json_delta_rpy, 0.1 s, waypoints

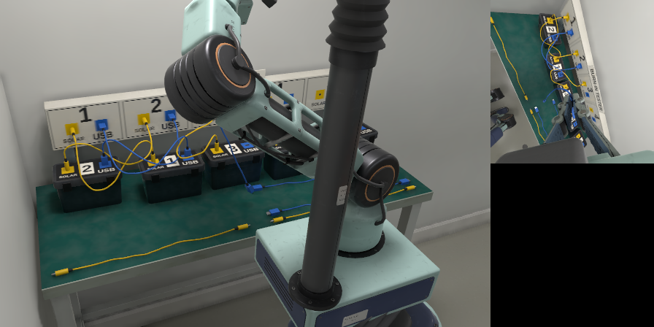R 437 129 477, 54 0 -84, 84 -1 54, 6. Camera -530 473 795, 78 -35 -52, -39 -92 4

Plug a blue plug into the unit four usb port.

{"arm": {"position": {"x": -0.1, "y": 17.5, "z": -12.6}, "rotation": {"roll": -0.2, "pitch": -1.0, "yaw": 0.1}, "grip": 0.00}}
